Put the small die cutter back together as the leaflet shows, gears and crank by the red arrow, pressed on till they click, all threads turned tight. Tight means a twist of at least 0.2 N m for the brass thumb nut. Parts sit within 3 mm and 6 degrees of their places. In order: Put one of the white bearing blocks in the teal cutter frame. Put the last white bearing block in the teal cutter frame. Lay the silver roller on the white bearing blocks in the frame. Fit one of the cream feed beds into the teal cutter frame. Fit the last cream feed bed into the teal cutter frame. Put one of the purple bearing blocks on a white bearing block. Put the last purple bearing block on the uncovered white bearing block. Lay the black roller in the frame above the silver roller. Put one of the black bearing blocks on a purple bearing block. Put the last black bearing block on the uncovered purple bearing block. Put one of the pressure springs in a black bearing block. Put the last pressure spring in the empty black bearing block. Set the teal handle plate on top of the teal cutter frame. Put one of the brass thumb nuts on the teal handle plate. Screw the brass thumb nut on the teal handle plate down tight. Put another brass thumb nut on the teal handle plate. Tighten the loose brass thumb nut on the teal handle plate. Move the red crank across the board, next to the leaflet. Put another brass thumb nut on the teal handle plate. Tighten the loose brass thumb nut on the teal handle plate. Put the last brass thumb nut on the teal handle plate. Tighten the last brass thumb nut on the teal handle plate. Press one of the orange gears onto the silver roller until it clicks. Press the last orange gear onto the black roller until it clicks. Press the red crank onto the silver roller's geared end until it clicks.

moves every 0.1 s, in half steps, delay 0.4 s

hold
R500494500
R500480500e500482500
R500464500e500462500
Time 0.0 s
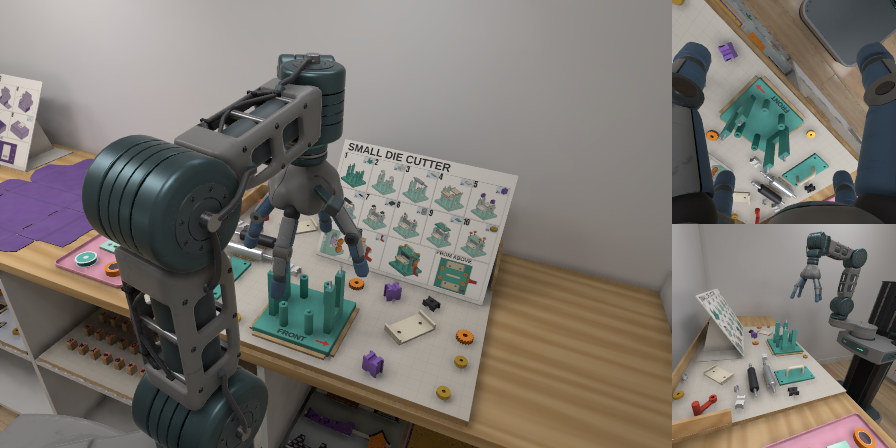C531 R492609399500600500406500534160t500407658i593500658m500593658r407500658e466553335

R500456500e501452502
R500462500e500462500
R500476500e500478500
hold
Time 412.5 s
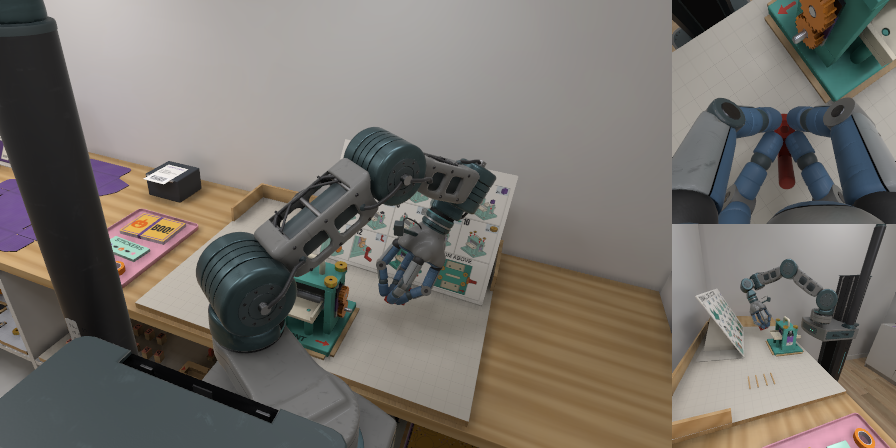C531 R536659436453584474515537592013t500484657i517500657m500516657r485500657e521576410

R484496472498546530500i470499481m502472481r526499483
R484496472501546531500m502472481r526499483
R483494470503546531500m502472481r526499483
R484496472504546533500i470499480m502472481r526499483
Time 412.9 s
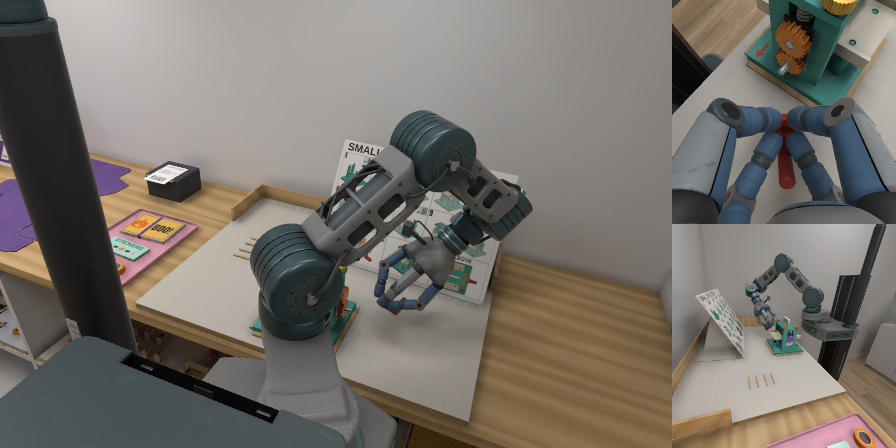C531 R532657431431571487535549580013t500484657i517500657m500516657r485500657e537568408

R484500475505544534500i470499480m502472481r526499483
R484510479509536540500t501516492i474499484m502475485r522499487
R488518484514528544500t501514493i477499486m502478487r520499488
R492528491516518547500t501513494i478499488m503479488r518499490
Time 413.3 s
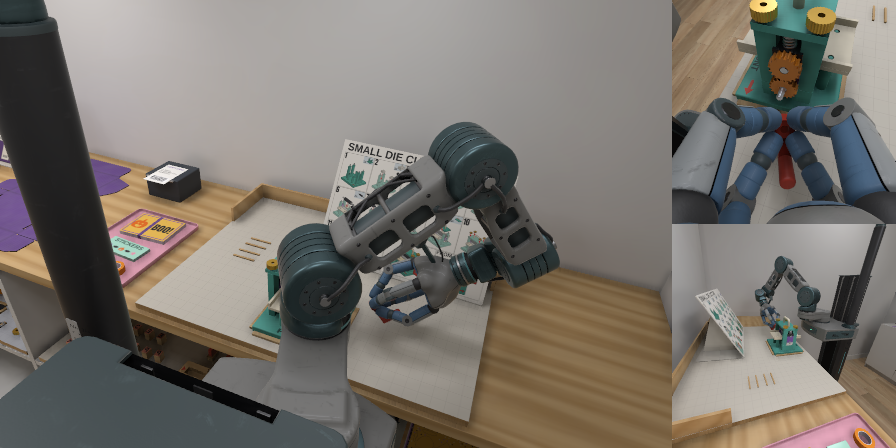C531 R528656425417555513548558566013t500484657i517500657m500516657r485500657e549568397

R492534498519510547500i478499487m503479488r518499489e589634462
R488532503515506538500t501514493i478499487m503480488r518499489
R482522505511504524500t501514493i478499487m503480488r519499489
R484510505506502513500t501514493i478499488m503480488r519499490
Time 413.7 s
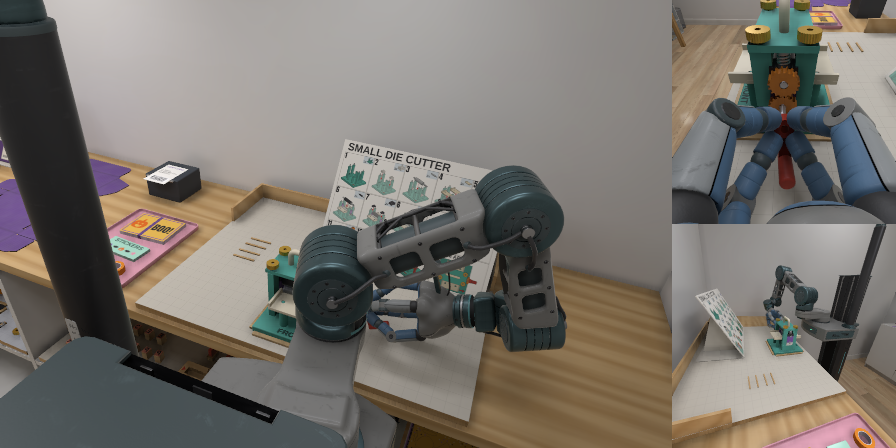C531 R525658422411527537545568559014t500483657i517500657m500516657r485500657e562578384

R492504503t501514493i478499488m503479488r518499490
Rt501514493i478499487m503479488r518499490
Rt501514493i478499487m503479488r519499489
Rt501514493i478499487m503479488r519499489
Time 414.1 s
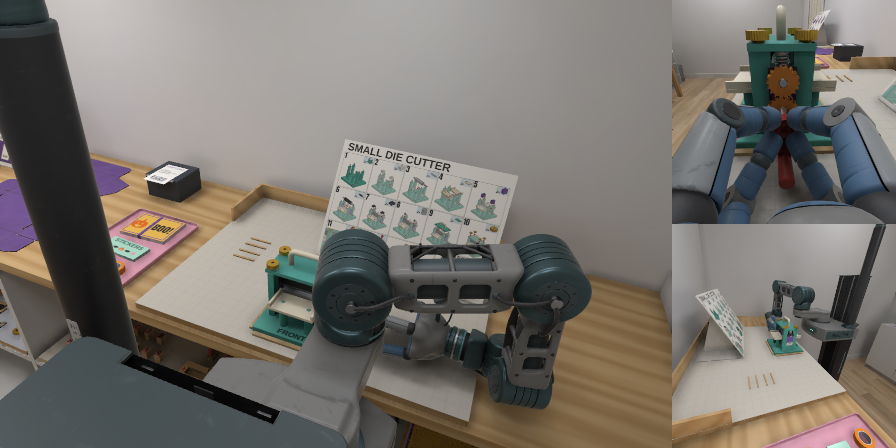C531 R522662423409501541530571564014t500483657i517500657m500516657r484500657e576601378

Rt501514493i478499487m503479488r519499490
R497500502499500503500t501514493i478499487m503480488r518499490
R491502504500500507500t501514493i478499487m503480488r518499490
R489502505t501514493i478499487m503480488r518499490
R489500505t501514493i478499487m503479488r518498490
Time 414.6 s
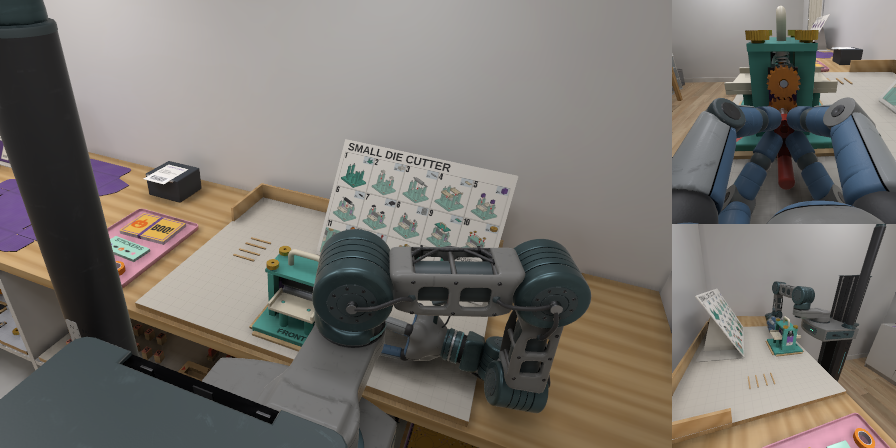C531 R521663423409500542530571564014t500483657i517500657m500516657r484500657e577603378

Rt501514493i478498487m503479488r518498490
Rt501514493i478498487m503480488r518498490
R500500500t501514493i477498487m503480488r518498490
Rt501514493i477498487m503480488r518498490
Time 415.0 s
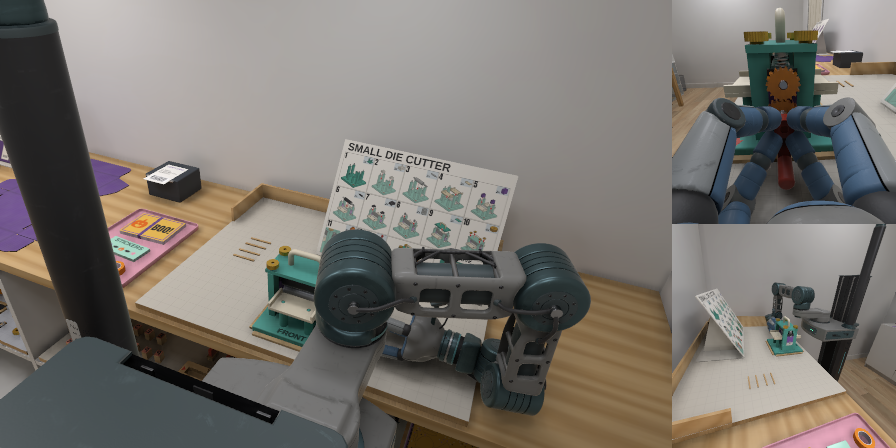C531 R520663424409497542527572564014t500483657i517500657m500516657r484500657e577605379

Rt501514493i477498487m503480488r518498490
R496500500t501514493i477498487m503480488r518498490
R492500503t501514493i477498487m503480488r518498490
R489500505t501514493i477498487m503480488r518498490
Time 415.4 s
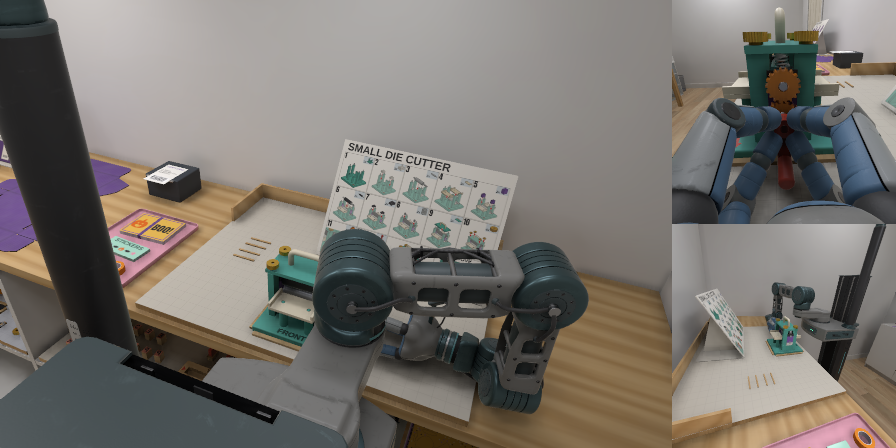C531 R519663424409497542527572564014t500483657i517500657m500516657r484500657e577605379

R487500506t501514493i477498487m503480488r518498490
R487500506t501514493i477498487m503480488r518498490
R487498506t501514493i478498488m503481489r517498491
R491500504t500507497i489499495m502490495r508499496
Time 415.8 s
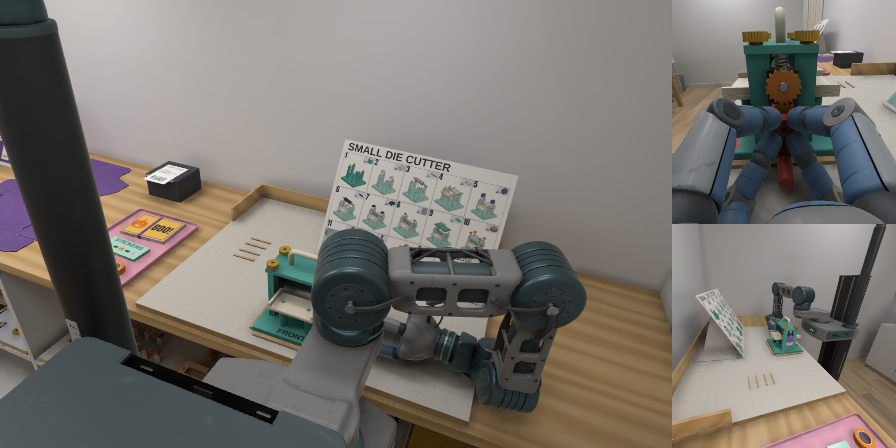C531 R518663425409497542527572564014t500483657i517500657m500516657r484500657e576605380

R492500503t500499500i501500500m500501500r499500500
R496500500
R502500499i499500500m500499500
R508500497t500501500r501500500
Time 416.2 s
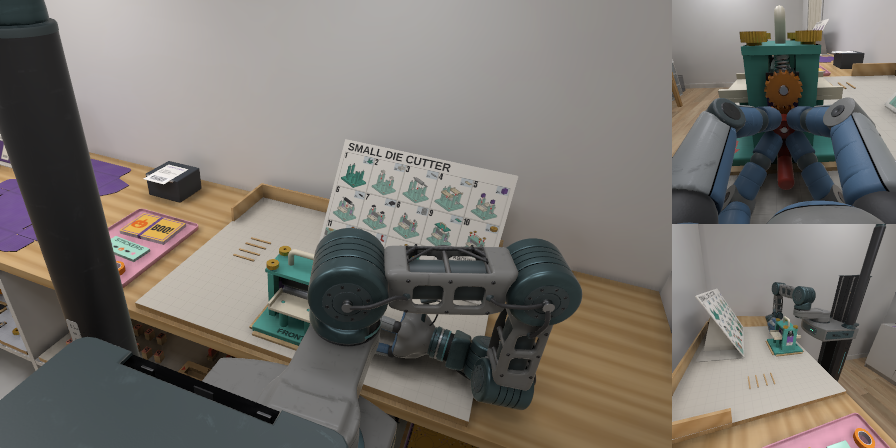C531 R516663425409498542528572564014t500483657i517500657m500516657r484500657e575605381

R511500495
R509500496i498500499m500498499
R505500497
hold
Rm500501500
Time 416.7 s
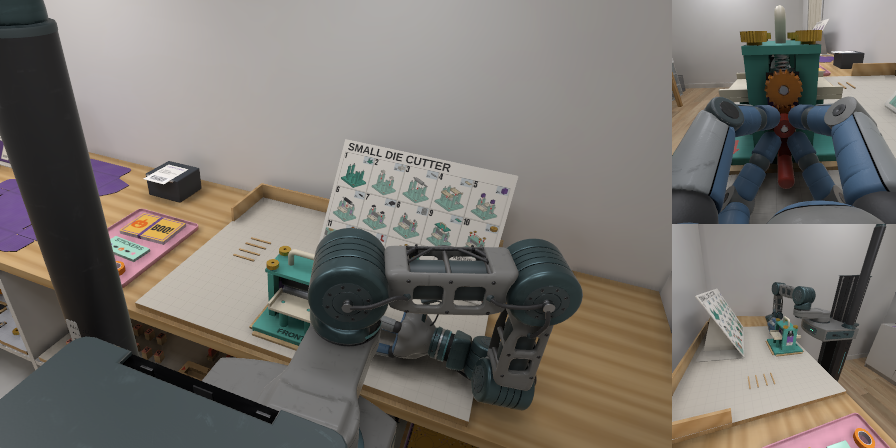C531 R516663425409497542527572564018t500481658i519500658m500518658r482500657e575605380

Rr499500500
Rt500493499i507500500m500508500r492500500
Rt500493499
Rt500494500
Ri503500500
R504498500499500498500
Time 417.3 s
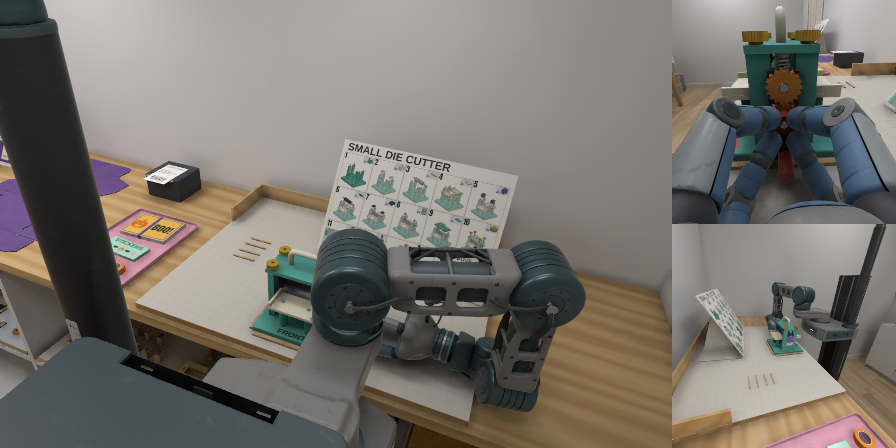C531 R518663425409497542527572564015t500483658i517500657m500517657r483500657e576605380

R519492493497500492500
R536484486495498484500
R546472482489494469500
R545458485484492456500t500493500i508500500m500508500r492500500
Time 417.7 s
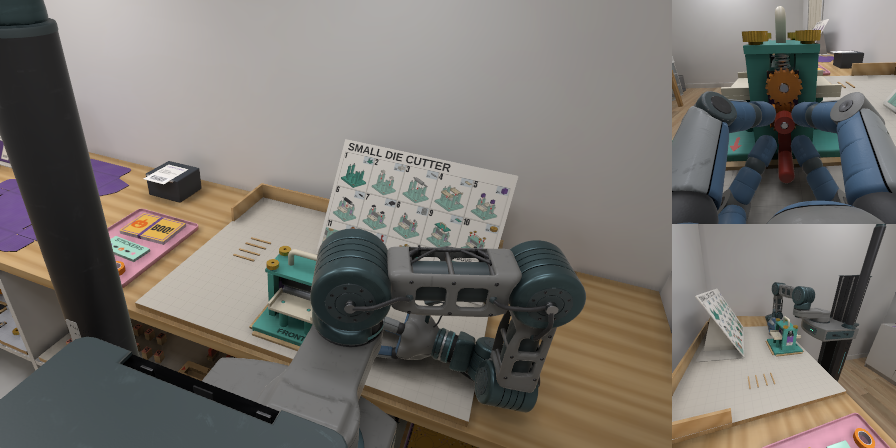C531 R518663425409497542527572564029t500476657i524500657m500524657r476500657e576605380

R533442488478494447500t500481500i520500500m500520500r480500500
R522432490477496441500t500470500i530500500m500530500r470500500
R515424493476498440500t500468500i533500500m500533500r467500500
R509420496474500438500
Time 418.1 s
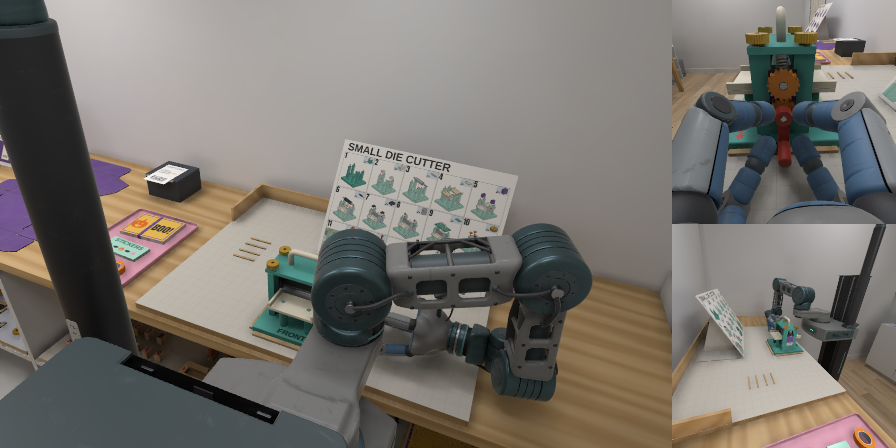C531 R524660422409510540535571562030t500475657i524500657m500524657r476500657e574594379

R508420497474500438500
R506422498474498438500
R508422497474498438500
R508424497474498438500
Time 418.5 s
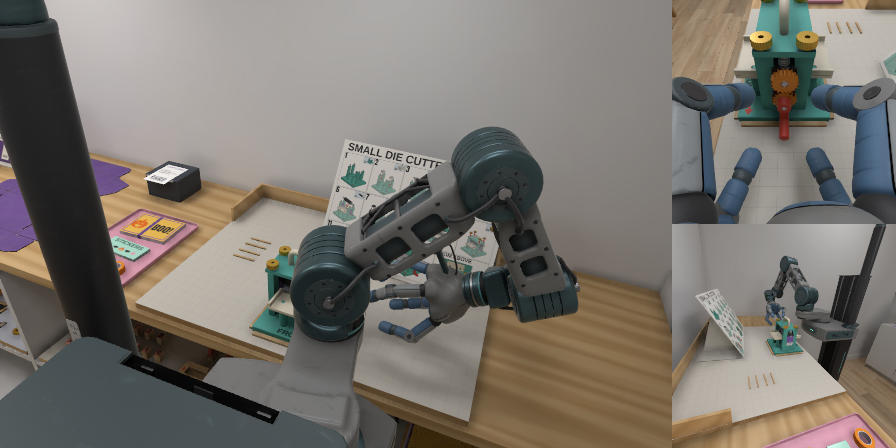C531 R530648420421552532561560552086t500446658i551500658m500551658r449500658e547561384

R506428498477498441500
R504434500479500445500
R506444501481500453500
R503456501483500463500
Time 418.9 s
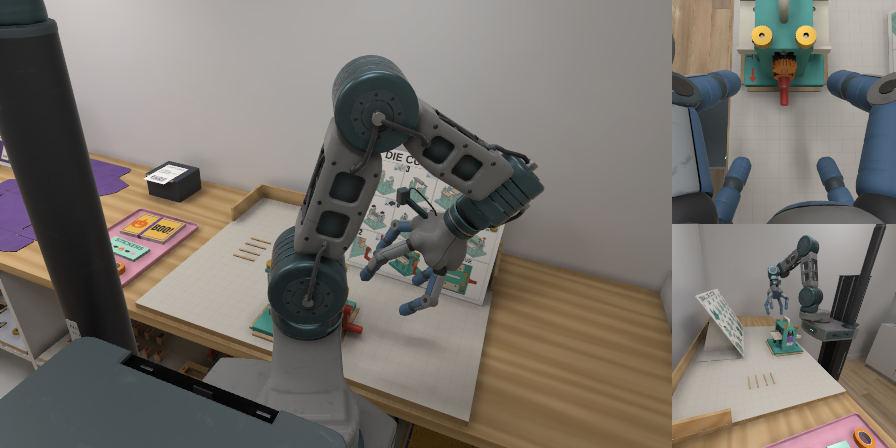C531 R533632419453587518583536542109t500436658i564500657m500564657r436500657e508545388

R503474501490500478500
R502490499
hold
hold
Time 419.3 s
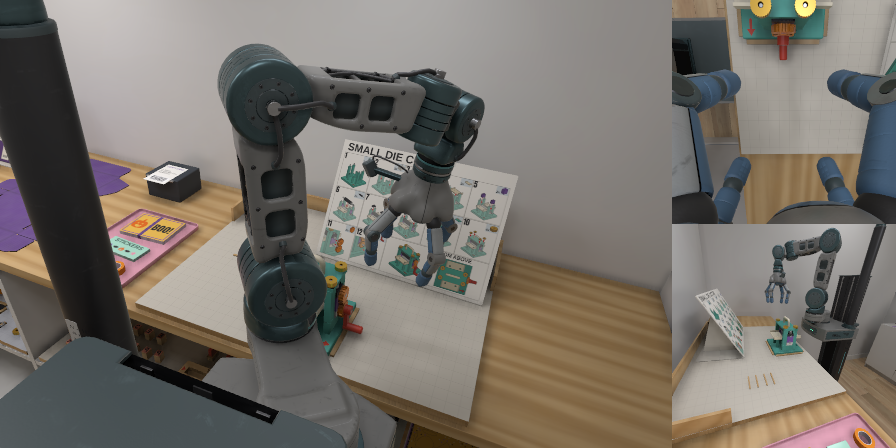C531 R535619418490599505592507539109t500436658i564500657m500564657r436500657e479543383

hold
R521500491
R544500479
R573500465
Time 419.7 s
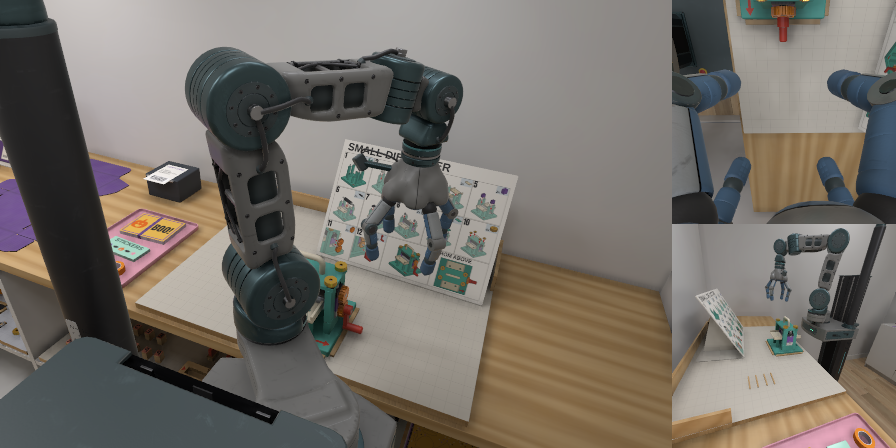C531 R535616418500600501592500539109t500436658i564500657m500564657r436500657e474544380

R591500453
R604500447
R609500444
R611500443
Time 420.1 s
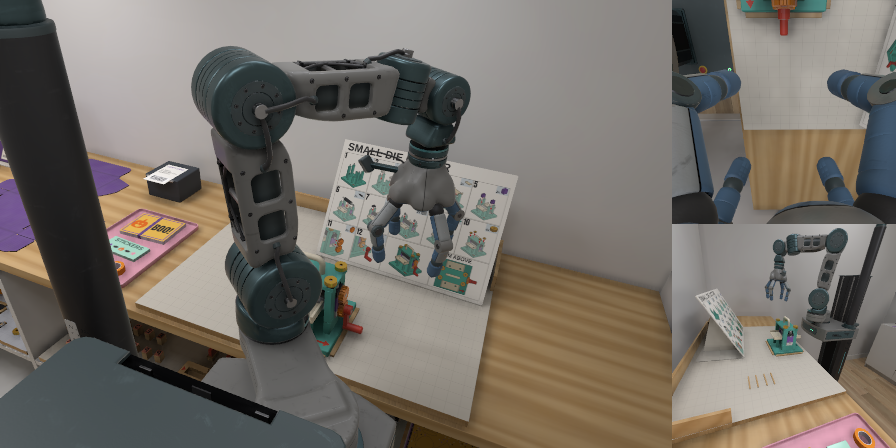C531 R539616416500600500592500539109t500436658i564500657m500564657r436500657e476543381

R609502444499500498500
R610502446
R609500447
R606500446e598518497
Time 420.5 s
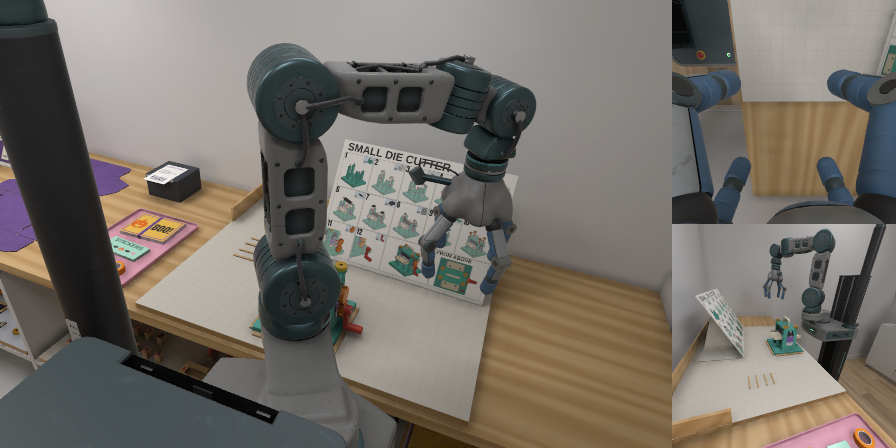C531 R560615405500600501592500539109t500436658i564500657m500564657r436500657e491543386

R598500449
R573500462
R553500475
R526500488
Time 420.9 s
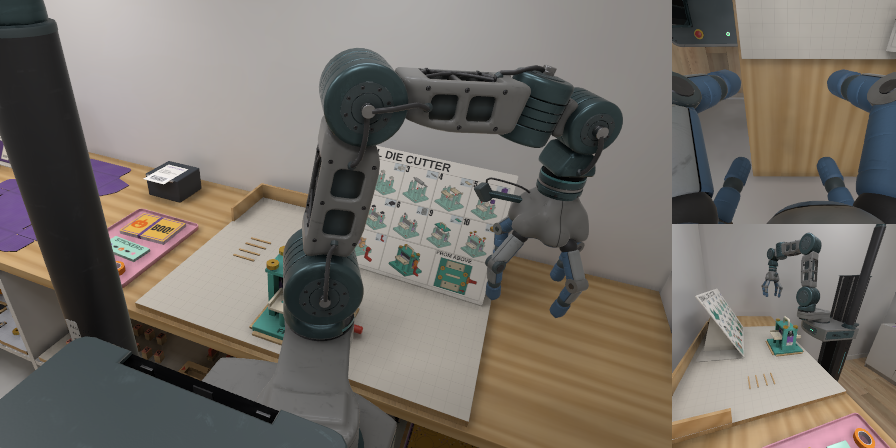C531 R583616394499600500592500539109t500436658i564500657m500564657r436500657e512544388

R507500496
hold
hold
hold
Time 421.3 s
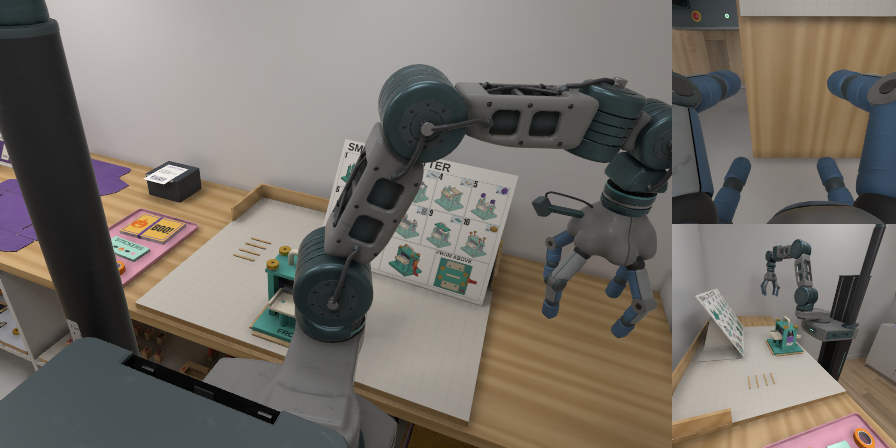C531 R599616386499600500592500539109t500436658i564500657m500564657r436500657e527548386

hold
hold
hold
hold
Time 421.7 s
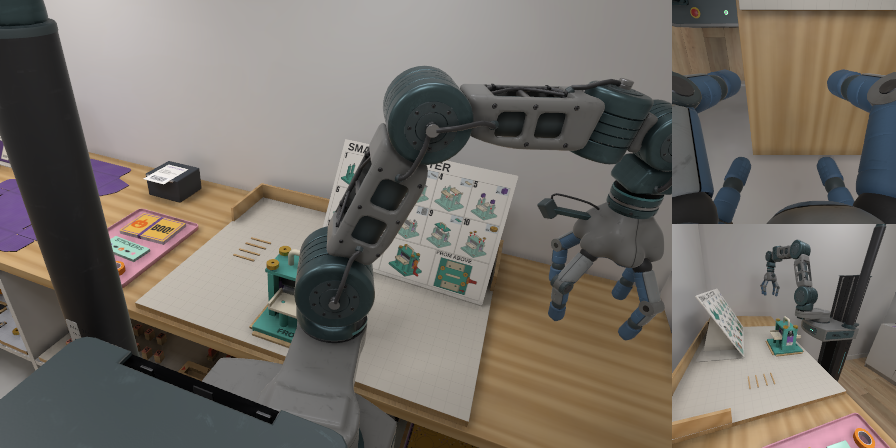C531 R600616385500600500592500539109t500436658i564500657m500564657r436500657e528548386

hold
hold
hold
hold
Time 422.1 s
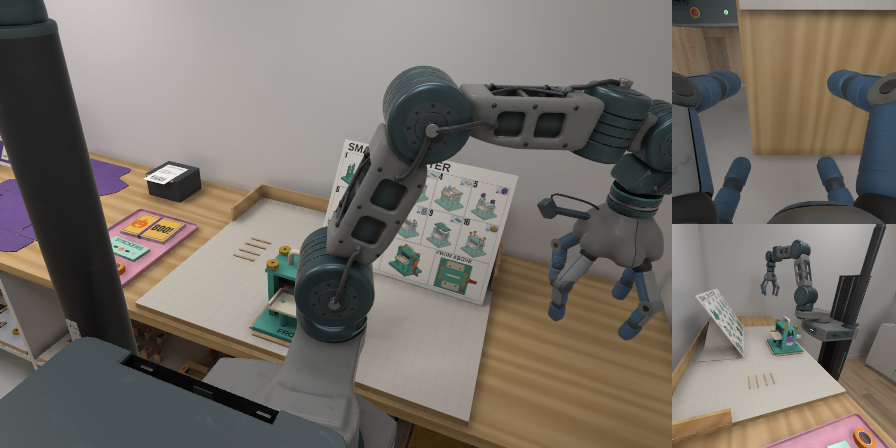C531 R600616385500600500592500539109t500436658i564500657m500564657r436500657e528548386

hold
hold
hold
hold
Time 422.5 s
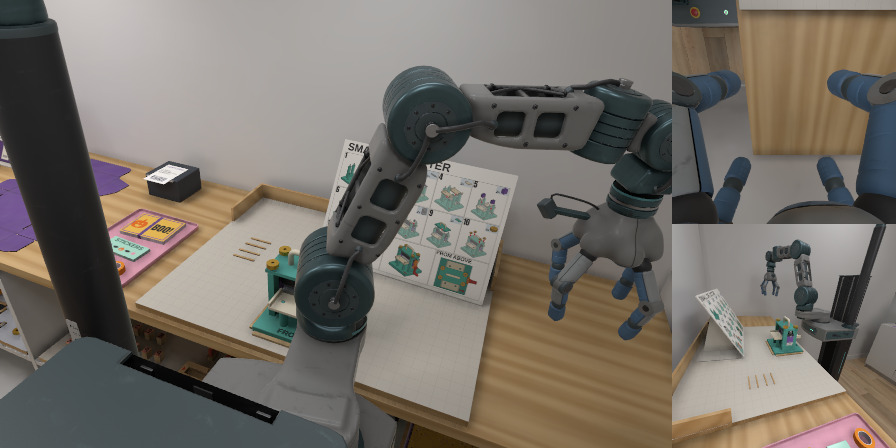C531 R600616385500600500592500539109t500436658i564500657m500564657r436500657e528548386

done
